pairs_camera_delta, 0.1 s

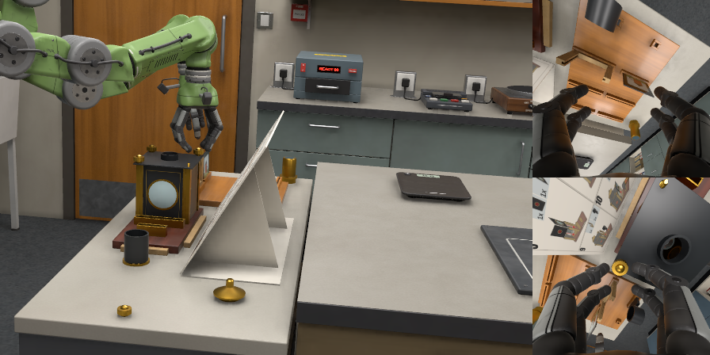R -166 -78 1747, -5 97 25, -92 5 -38, 31, tips 19 -23 147, 18 23 147, -18 23 146, -18 -24 146. L -176 -130 1956, 13 94 31, -30 -26 92, 93, tips 18 54 147, 18 -54 146, -18 -54 147, -18 54 147. Base. Camera 543, 6 -97 -25

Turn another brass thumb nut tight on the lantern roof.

R: position x=-7 y=+1 z=-6 rotation rx=+1.3 ry=-26.7 rz=-6.6 grip=+1 thumb thumb_x=+0 thumb_y=+0 thumb_z=+0 index index_x=+0 index_y=+0 index_z=+0 middle middle_x=+0 middle_y=+0 middle_z=+0 ring ring_x=+0 ring_y=+0 ring_z=+0 | L: position x=+0 y=+0 z=+0 grip=+1 thumb thumb_x=+0 thumb_y=+0 thumb_z=+0 index index_x=+0 index_y=+0 index_z=+0 middle middle_x=+0 middle_y=+0 middle_z=+0 ring ring_x=+0 ring_y=+0 ring_z=+0 | base forward=+0 left=+0 turn_left=+0.0
